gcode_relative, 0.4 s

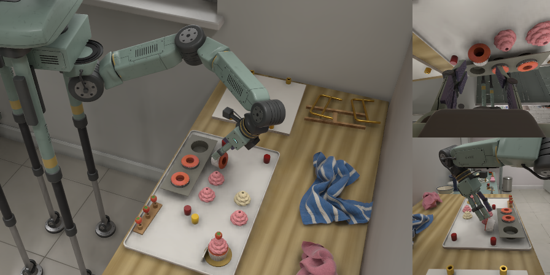R 686 -148 909, -48 26 -84, -48 -88 0, 61. Camera 783 -1217 1940, -10 73 -68, 99 14 0

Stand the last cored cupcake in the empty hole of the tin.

G91 G1 X1.8 Y4.5 Z-17.0 A0.0 B0.0 C3.2 S67.2
